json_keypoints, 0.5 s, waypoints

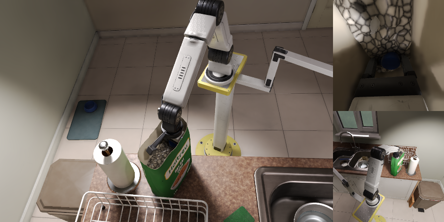R 570 9 1113, 0 -2 -100, -16 -99 2, 51. Camera 933 274 1907, -48 -36 -80, -47 87 -11
{"arm": {"points": [570.5, 11.4, 1233.2, 575.9, 44.4, 1112.6, 564.8, -25.6, 1113.8]}}

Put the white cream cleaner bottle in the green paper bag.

{"arm": {"points": [577.0, 9.1, 1263.2, 582.6, 42.5, 1142.7, 571.7, -27.7, 1143.7]}}
